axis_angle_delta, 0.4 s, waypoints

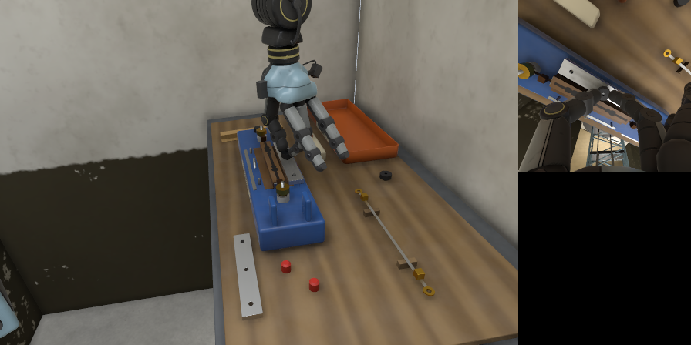R 704 -19 113, 1 0 -100, -10 -99 0, 12, tips 0 -18 175, 30 125 156, 0 17 178, -30 123 159. Camera 194 -494 455, 57 65 -50, 72 -69 -7

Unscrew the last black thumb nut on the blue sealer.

position: 0.0 0.0 -0.3; rotation: -0.01 0.01 1.00 46.6; gripper: 1.3; thumb: 0.0 -0.2 0.1; index: 0.0 0.0 0.0; middle: 0.0 0.0 0.1; ring: 0.0 0.2 -0.2
